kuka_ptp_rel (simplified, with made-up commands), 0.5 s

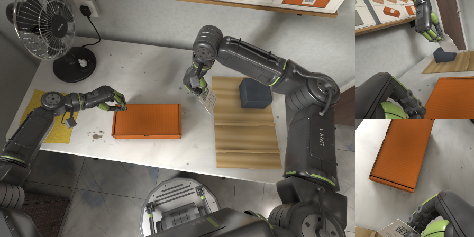R joints 82 41 -77 93 85 -96 -3, 465 -211 202, -34 -45 -82, 48 67 -57, 0, tips 15 41 124, 24 54 125, 6 52 125, -10 42 57, -22 41 52. L joints 67 38 -81 68 142 -55 -64, 530 87 134, -20 -49 -85, -36 84 -41, 0, tips 16 -42 123, 24 -50 126, 6 -49 124, -10 -41 61, -22 -40 55. Torso joints 394. Base. Camera 183 -19 809, 33 -12 -94, -30 -95 1

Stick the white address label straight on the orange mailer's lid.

R: PTP_REL {A1 0.09, A2 -5.98, A3 -0.51, A4 -0.11, A5 -0.06, A6 -0.49, A7 -14.71}
